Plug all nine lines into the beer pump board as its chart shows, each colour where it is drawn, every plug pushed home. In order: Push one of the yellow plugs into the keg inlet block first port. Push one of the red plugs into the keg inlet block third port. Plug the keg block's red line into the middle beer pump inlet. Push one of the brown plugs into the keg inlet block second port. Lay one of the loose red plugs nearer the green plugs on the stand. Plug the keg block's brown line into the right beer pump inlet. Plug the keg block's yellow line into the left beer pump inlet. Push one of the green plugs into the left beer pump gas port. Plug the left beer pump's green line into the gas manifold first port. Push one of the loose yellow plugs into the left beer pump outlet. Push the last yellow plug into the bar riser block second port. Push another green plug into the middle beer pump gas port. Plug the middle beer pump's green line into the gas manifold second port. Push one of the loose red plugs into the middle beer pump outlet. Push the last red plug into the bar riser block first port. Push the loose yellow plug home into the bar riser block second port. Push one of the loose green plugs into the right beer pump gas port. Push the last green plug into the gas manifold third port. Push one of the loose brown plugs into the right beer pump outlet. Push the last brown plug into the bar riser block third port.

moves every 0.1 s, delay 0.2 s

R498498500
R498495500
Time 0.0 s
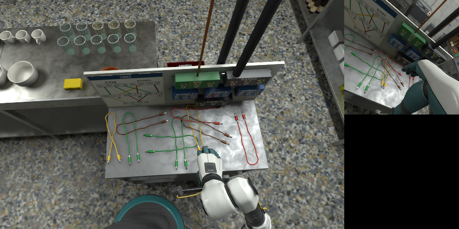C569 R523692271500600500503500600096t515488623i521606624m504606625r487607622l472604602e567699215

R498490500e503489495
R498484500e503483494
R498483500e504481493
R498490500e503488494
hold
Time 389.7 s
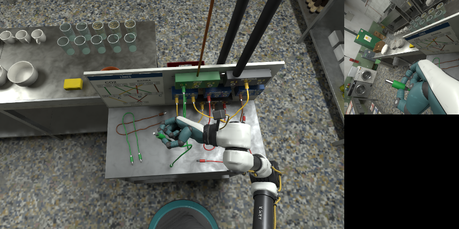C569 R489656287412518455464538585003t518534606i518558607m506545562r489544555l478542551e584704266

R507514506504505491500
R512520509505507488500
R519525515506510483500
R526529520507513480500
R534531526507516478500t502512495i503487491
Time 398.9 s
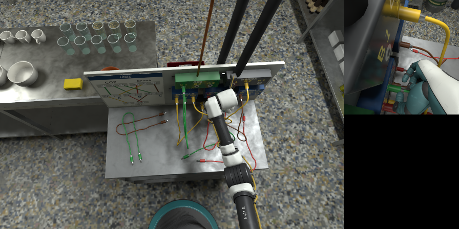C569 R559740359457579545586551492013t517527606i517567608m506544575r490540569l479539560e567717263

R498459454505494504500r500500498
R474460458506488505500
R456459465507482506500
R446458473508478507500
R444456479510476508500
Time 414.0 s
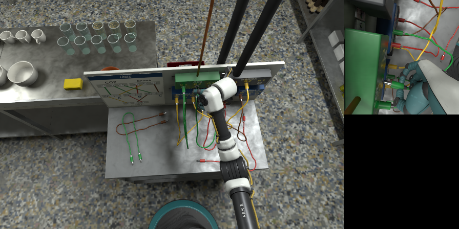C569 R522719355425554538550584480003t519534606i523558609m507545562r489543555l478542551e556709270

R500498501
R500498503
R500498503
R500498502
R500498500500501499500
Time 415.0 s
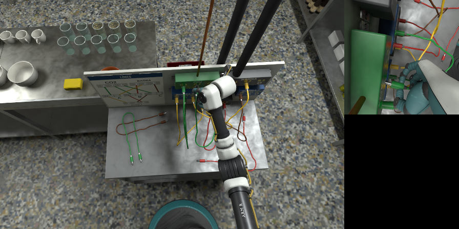C569 R522719356425554538551584480003t519534606i523558609m507545562r489543555l478542551e554707271

hold
R501497499t504514493i498485490
Rt503517491i498483488
Rt504519490i501481487
R500500498500500500500t505521488
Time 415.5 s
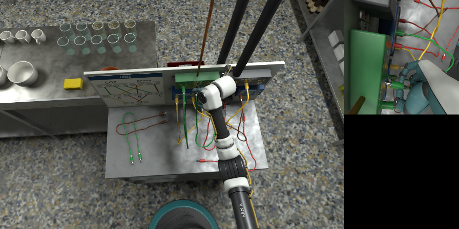C569 R522718357425554538550584480003t519534606i520558608m507545562r489543555l478542551e554707271

Rt505523486i505480486
Rt505524485i505479485
R501499497
hold
R502500498501499500500
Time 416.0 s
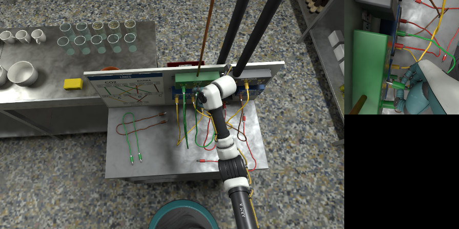C569 R522718357425554539550584481003t519534606i518557608m507545562r489543555l478542551e555707271

R504501500505498500500
R506501502508497500500
R504500503510496501500
R502499506508497501500
R501497508503499500500
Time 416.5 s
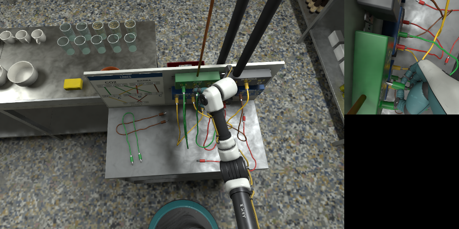C569 R523718357424551540551585489002t518534606i518558608m507545562r489543555l478542551e558710269

R500496510499502500500
R499496511497502500500t502524485i505478484
R499496512497503500500
R499495513498502500500
R498495513499502500500
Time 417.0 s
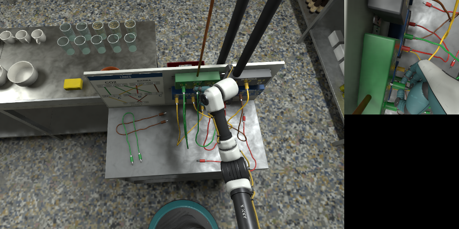C569 R524718360423550540551586491002t516534606i518558608m507545562r489543555l478542551e556707271

R498496511
R499496505502500500500
R499497499503498500500
R499497495504498500500
R499498495
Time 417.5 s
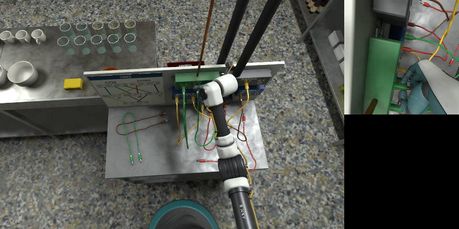C569 R524718362424551541551585488001t513535605i518558608m507545562r489543556l478542551e555706271

hold
R499497496
Rt506521487i505479486
Rt505518490i504482489
Rt505520488i504480487
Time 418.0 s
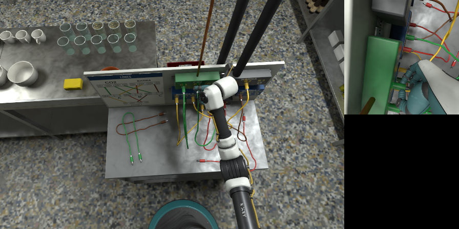C569 R524718361423550541551586491002t515535606i519558608m507545562r489543556l478542551e556708270

Rt505521487i505479486
Rt504515492i503485490m500499503r500499502l500499501
Rt503503498i501498497m500499506r501498505l501498505
Rt502494500i499507499m500499510r501497507l501498507
Rt502493500i499508499m500500509r500498507l501499506
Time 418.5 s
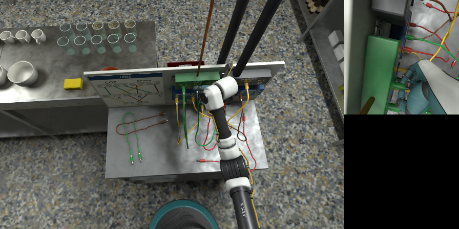C569 R524718361423550541551586492002t516534606i519559608m507544566r490542558l478540552e557708270

Rt501493501i498508500r500499505
Rt500497500i499504500r500500503l500500502
Ri499500500r500500503
R501497498t500501500i500499500
R512491493r500501502
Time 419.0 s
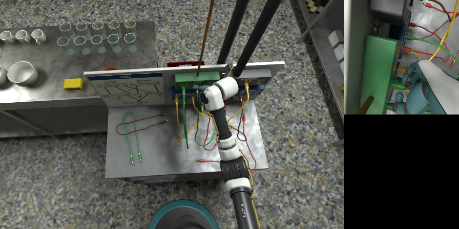C569 R524718361423549541551586492014t517527606i517568607m507544574r490540566l479539559e557708270

R527484486501501500500
R542475479503503500500r500500499
R548470472504503501500
R535471464505500501500
R518475457505497500500
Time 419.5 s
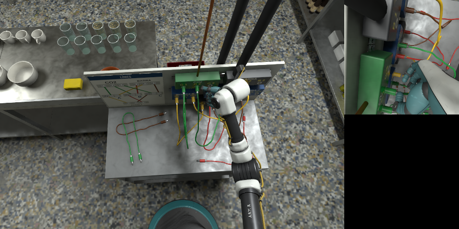C569 R538710354425548545550586493013t518528607i517567607m507544574r490540567l479539559e576708267

R496482452503492500500
R474492447501487500500
R457501447499483500500
R446506450499479501500
R442505454501477501500
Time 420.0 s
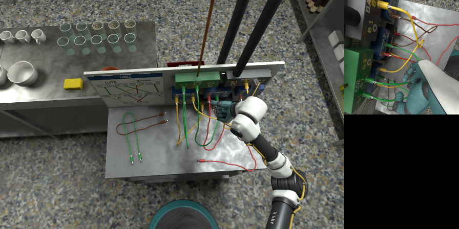C569 R535704331419546537551586504013t518528606i517567607m507544574r490540566l479539559e602700257

R441502457503475502500
R448505456504474500500
R461514453504472497500
R482528453503473492500
R506541456500477488500
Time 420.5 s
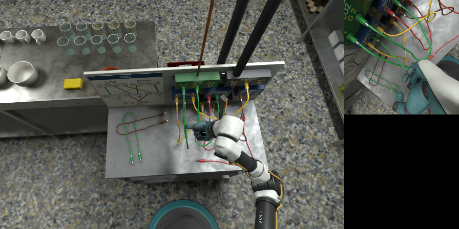C569 R510708308411545503545585527013t518528607i517567607m507544574r490540566l479539559e585717256

R522547461498480486500
R529547464497481485500
R526544465497481486500
R521537467498481488500
R516531471498482491500
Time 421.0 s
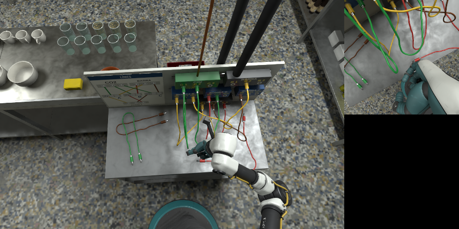C569 R519731288427563472549576543013t518528607i517567607m507544574r490540566l479539559e598718246

R513525475499483493500
R509518481499487495500
R504509489
hold
R499499500500500499500
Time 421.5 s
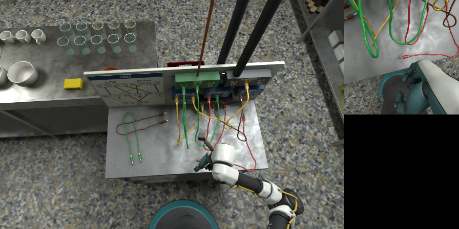C569 R526743276443569456546572553013t518528607i517567607m507544574r490540566l479539559e604719240

hold
hold
hold
B504503492
B511508477
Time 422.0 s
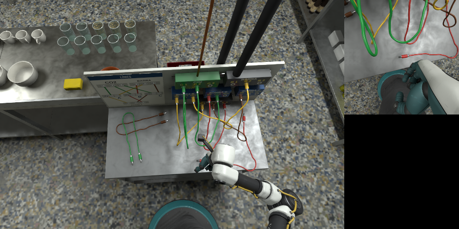C569 R526743277444570456546571553013t518528607i517567607m507544574r490540566l479539559e604719239

B519514460
B526519447
B531523436
B533524433
B533523433
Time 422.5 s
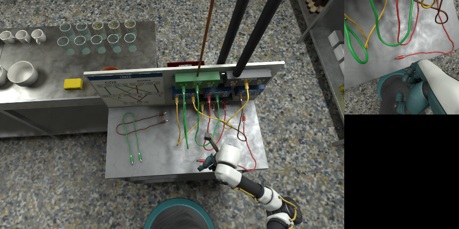C569 R530742279437570465554571545013t518528607i517567607m507544574r490540566l479539559e600720230

B530521440
B524517451
B516512465
B508506483
hold
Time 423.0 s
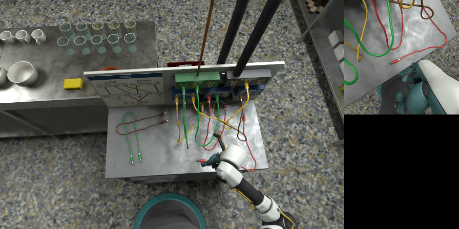C569 R535743282432570478562571533013t518528607i517567607m507544574r490540566l479539559e596718219

hold
hold
hold
hold
hold
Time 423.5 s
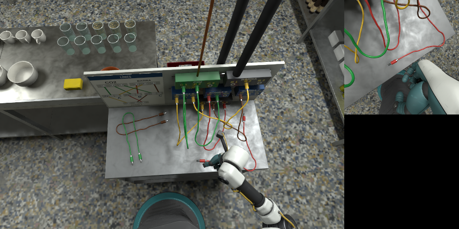C569 R536743281431569478562571533013t518528607i517567607m507544574r490540566l479539559e595719219

hold
hold
hold
R504509499504493498500
R509521497507486496500
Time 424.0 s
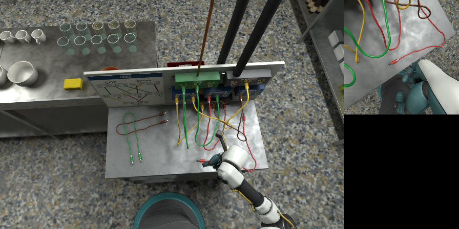C569 R536743281431569478562571533013t518528607i517567607m507544574r490540566l479539559e595719219

R513537489509480495500
R513548480510477495500
R513555470510476495500
R512557465510476495500
R511553465513475496500
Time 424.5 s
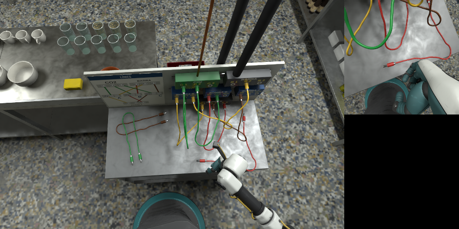C569 R542761274445577469551561561013t518528607i517567607m507544574r490540566l479539559e598720204

R510546472517474497500
R506528496522475500500
R502510522526478503500
R499494545528481505500
R498488556527485506500
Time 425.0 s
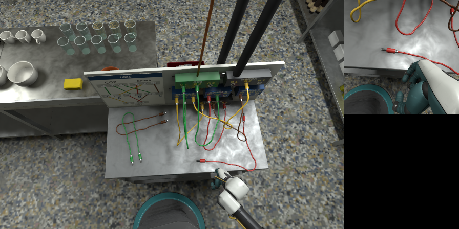C569 R548780269459589477517532593013t518528607i517567607m507544574r490540566l479539559e600717186

R499491556524489506500
R499500547519493505500
R497511531513496504500
R494518517507498503500
R494514506
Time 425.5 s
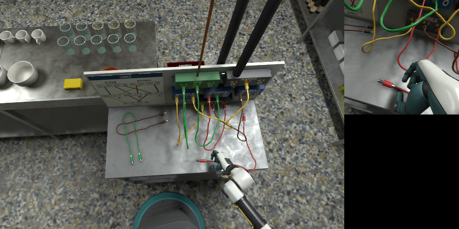C569 R547779291455589498501502600013t518528607i517567607m507544574r490540566l479539559e595724191

R496505502501500501500
hold
R499499501
hold
R499499501
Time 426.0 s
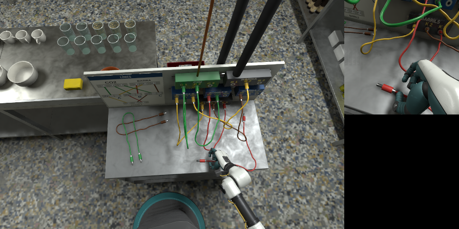C569 R546783292453588500500500600013t518528607i517567607m507544574r490540566l479539559e590728191

R496502500
R492508500500501500500
R488514500
R486516500499502500500
R486516499
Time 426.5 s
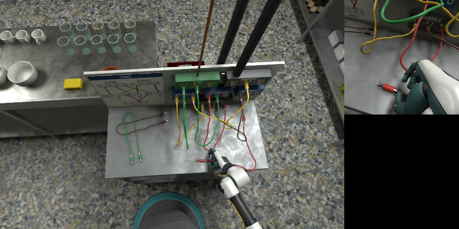C569 R544786292453588501501500600013t518528607i517567607m507544574r490540566l479539559e585732190

R487514500
R490511500
R493506501
R495503500
hold
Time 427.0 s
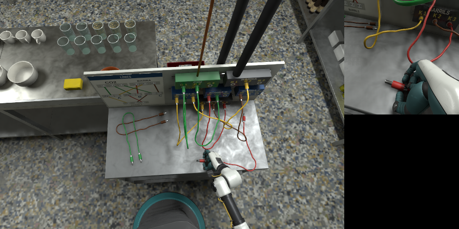C569 R539793292453588501502500600013t518528606i517567607m507544574r490540566l479539559e575739189

hold
Rm499500500
Rt500504501i501496501
hold
Ri500495500
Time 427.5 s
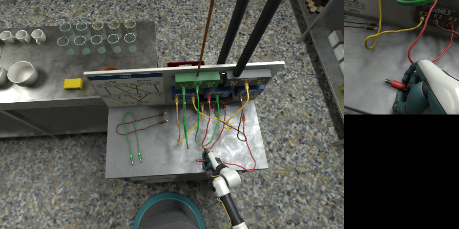C569 R538793292453588501502500600011t518529606i518566607m506544574r490540566l479539559e575739189

R499502500t499502500i500495500
Rt499502500i500495500
Rt499498500i500495500
Rt500503498i501496498
Rt501513494i503488493m501500497r500500497l500500498
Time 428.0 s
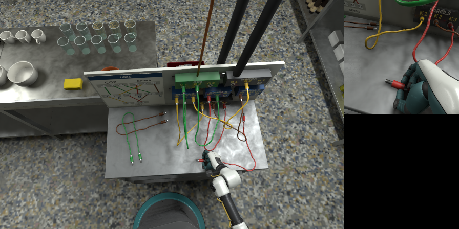C569 R538792292453588501502500600005t518531606i518560608m506544574r490540566l479539559e575739189

Rt502522489i504482488
Rt502523488i503480487m500500497r500500497l501500497
Rm500500497r500500497
Rt502522487m500500497r500500497l501501498
Ri504480487m500500497r500500497l500501498
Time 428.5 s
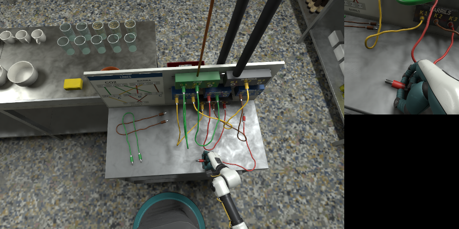C569 R538793292453588501502500600002t518534605i519558607m506544570r490540562l479539556e575739189

Rm500500497r500500497l500500498
Rm500500497l500500498
Rm500500497r500501497l500501498
hold
Rm500501498l500501498
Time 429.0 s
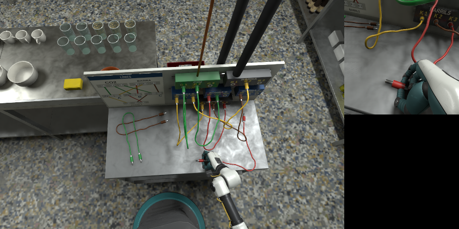C569 R538793292453588501502500600002t518534605i519558607m506544565r490540558l479541553e575739189

Rm500501498r499501499
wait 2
R500486495498502500500r500502499
R500472488496505499500
R501468475493512498500t503520488i504481488
R504475466491519496500i504480487
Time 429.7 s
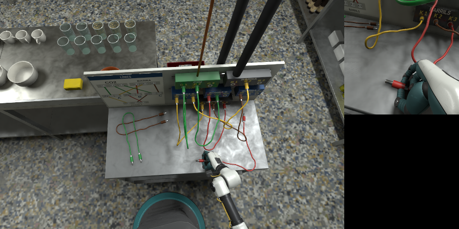C569 R539790291453588500504502600002t518535605i519558607m506545563r490542556l478542551e577738187

R510479470494525495500t503521487i504479486
R516476483500527493500
R521468501507527492500i504479486
R523460514512526491500
R524452523516523490500
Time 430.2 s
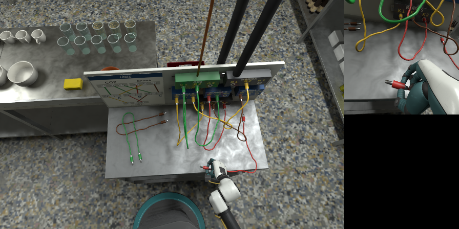C569 R544778280461592510539506592002t517535606i519558607m506545563r490543556l478542551e576736175

R524447526519522489500
R525442525521521489500
R526441521521521490500
R529442514520521490500
R531445507519522490500
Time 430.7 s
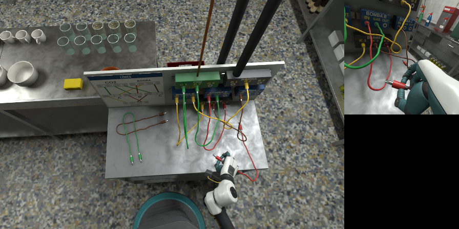C569 R558753291486587547569474568002t517535606i519558607m506545563r490543556l478542551e571739179

R533450498518523490500
R535455491517524490500
R536459485517525491500
R536461483518525492500
R534460486519524493500
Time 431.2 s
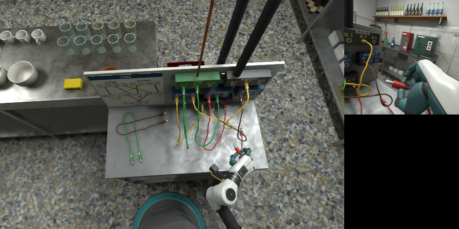C569 R575729292521569569581448528002t517535606i519558607m506545563r490543556l478542551e578736185

R532456492521522494500
R528450501523519494500
R524445509525517495500
R521441515527515495500
R518438517528514496500
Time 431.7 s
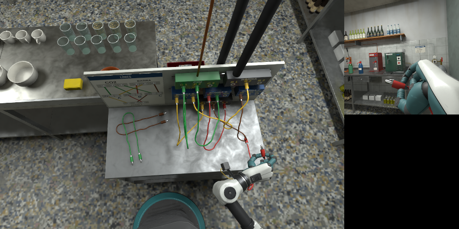C569 R594704289554536576576440475002t517535606i519558607m506545563r490543556l478542551e591728198

R517437515528514496500t503520488i504481488
R516437512527514496500t503516491i503484491m500501499r500501499l500501499
R516439508526513496500t502511494i502488494m500501498
R515443504524512497500t502509496i502490495m500500499
R512451501520511498500
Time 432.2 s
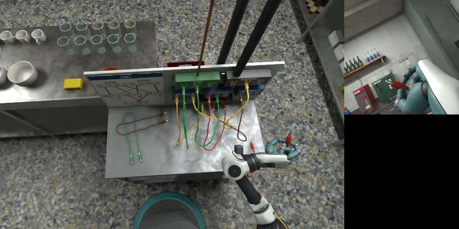C569 R603676295571502571564455437003t518534606i518558607m506546562r490544555l478542550e591723221

R509460499516509499500t501510495m500500501l500500501
R507467497513508499500m500500501r500500501
R507469496513507499500
R508469494513507500500
R508471494512507500500
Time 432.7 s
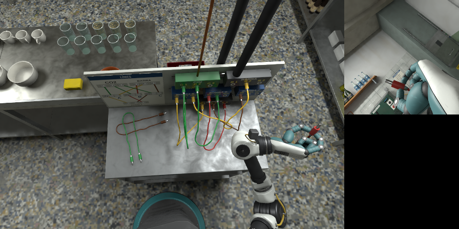C569 R609655294581481555551476417003t518534606i518558608m506545562r490544556l478543551e588717236

R506473493511507500500
R505476494509506500500
R502484496506504500500
R500492498t501513494i502487493l501499500
Rt502515492i503485491
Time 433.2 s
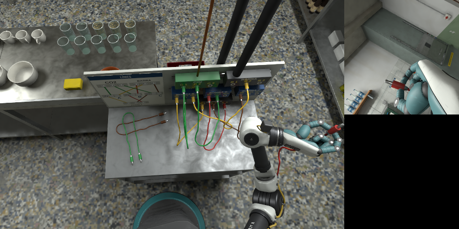C569 R613642291587472542541492409003t518534606i519558608m506545562r490544556l478543551e586712245

Rt502517490i504483489
Rt502519489i504482488
Rt503521487i505480486
Rt503522487
R497498499
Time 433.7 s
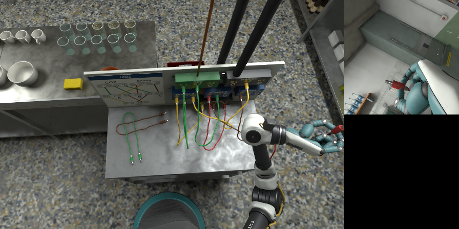C569 R614642291587472541541493409003t518534606i518558607m506545562r490544556l478542551e586712245

Rt502518490i504483489
Rt502514493i503486492m500500499r499500498l500501499
Rt501510496i502490495
Rt501510495r500500499
Rm500500501
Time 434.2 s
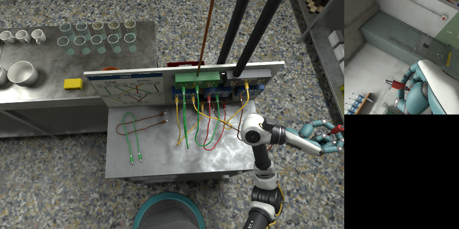C569 R613642291587472541541493409003t518534606i518558607m506545562r490544555l478542550e586712245

hold
hold
hold
hold
hold
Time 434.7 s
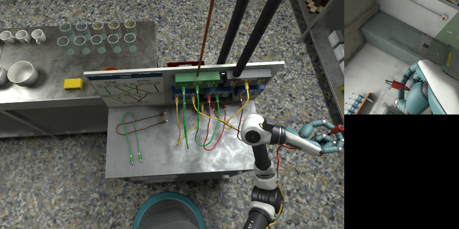C569 R613642291587472541541493409003t518534606i518558608m506545562r490544555l478543550e586712245

hold
hold
hold
hold
hold
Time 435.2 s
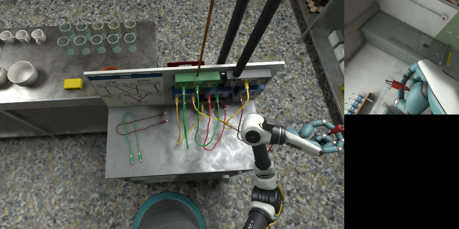C569 R613642291587472541541493409003t518534606i518558608m506545562r490544555l478543550e586712245

hold
hold
hold
hold
hold
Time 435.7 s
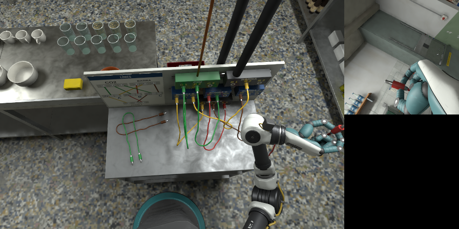C569 R613642291587472541541493409003t518534606i518558608m506545562r490544555l478543550e586712245

hold
hold
hold
hold
hold
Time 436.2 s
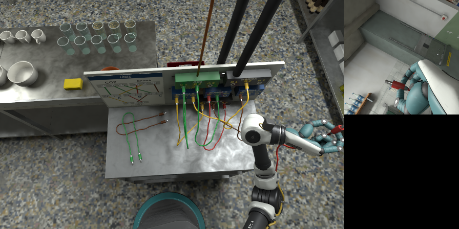C569 R613642291587472541541493409003t518534606i518558608m506545562r490544555l478543550e586712245

hold
hold
hold
hold
hold
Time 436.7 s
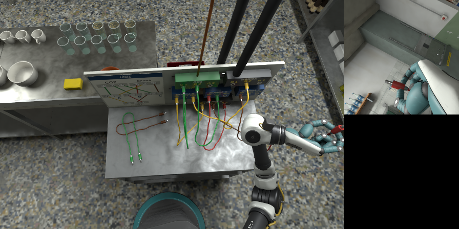C569 R613642291587472541541493409003t518534606i518558608m506545562r490544555l478543550e586712245

hold
hold
hold
hold
hold
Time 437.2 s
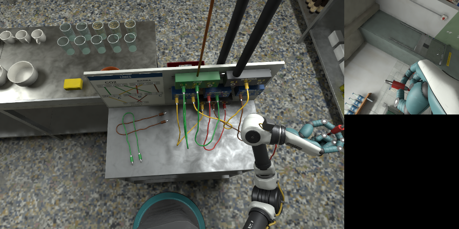C569 R613642291587472541541493409003t518534606i518558608m506545562r490544555l478543550e586712245

hold
hold
hold
hold
hold
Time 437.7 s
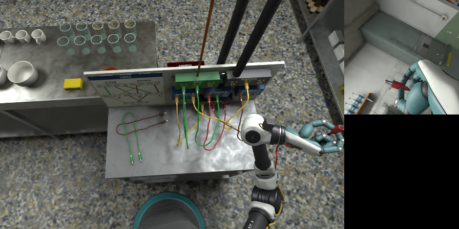C569 R613642291587472541541493409003t518534606i518558608m506545562r490544555l478543550e586712245

hold
hold
hold
hold
hold
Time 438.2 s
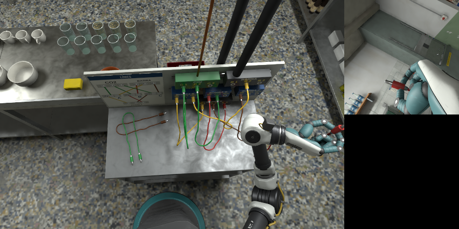C569 R613642291587472541541493409003t518534606i518558608m506545562r490544555l478543550e586712245

hold
hold
hold
hold
hold
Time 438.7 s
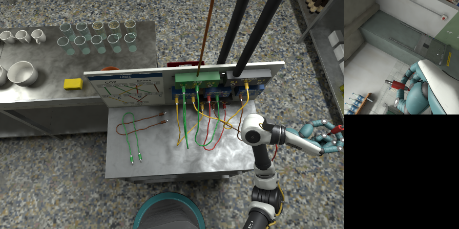C569 R613642291587472541541493409003t518534606i518558608m506545562r490544555l478543550e586712245

hold
hold
hold
hold
hold
